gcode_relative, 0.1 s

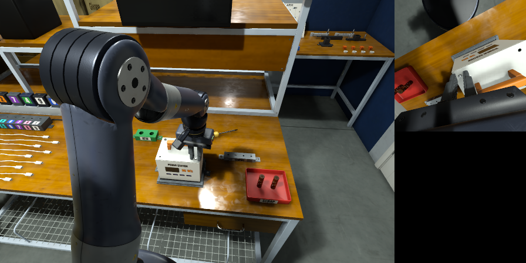R 459 -108 150, 0 0 -100, 14 99 0, 16. Base. Camera -9 -187 710, 72 11 -68, 13 -99 -3

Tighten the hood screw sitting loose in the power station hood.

G91 G1 X-0.1 Y0.0 Z-0.4 A0.2 B-0.1 C13.0 S15.5
